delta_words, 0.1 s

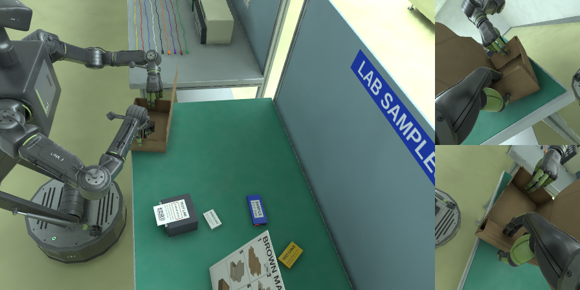R -220 1055 876, 0 98 -21, 4 21 98, 38, tips 16 19 124, 24 72 125, 6 74 125, -9 40 63, -21 39 57. L -210 1083 1124, 6 94 -35, -10 35 93, 2, tips 13 -51 120, 23 -67 124, 7 -69 126, -10 -43 55, -22 -41 51. Base. Camera 1117, 7 77 64, 100 -10 0

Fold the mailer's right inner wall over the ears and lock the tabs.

R down 6 near 3 tipaway 5 close 6t500505500i500495500m500495500r500500500l500501499 L left 3 down 12 away 2 tipaway 1 tipleft 1 close 2t507472481i498519494m499523490r499500500l501501501 B500500500
